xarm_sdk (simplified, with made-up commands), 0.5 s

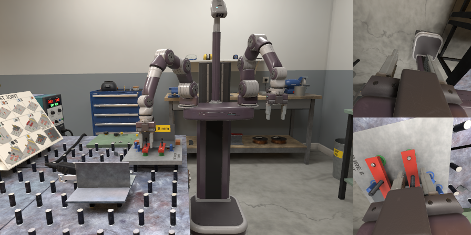R 411 -407 106, 14 0 -99, 1 -100 0, 40. L 329 262 231, -1 0 -100, -3 -100 0, 65. Base. Camera 1570 -211 481, -98 -3 -19, -3 100 -2
right.set_servo_cartesian([410.7, -406.6, 106.2, -180.0, -8.0, 0.6])
right.set_gripper_position(361)
left.set_servo_cartesian([329.1, 261.7, 231.0, 179.8, 0.5, -1.8])
left.set_gripper_position(587)
base.move(0.0, 0.0, 0.0)

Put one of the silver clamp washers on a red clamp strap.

right.set_servo_cartesian([410.9, -406.8, 147.0, -180.0, -7.9, 0.6])
left.set_servo_cartesian([329.2, 261.6, 231.0, 179.8, 0.5, -1.8])
base.move(0.0, -0.1, 0.0)
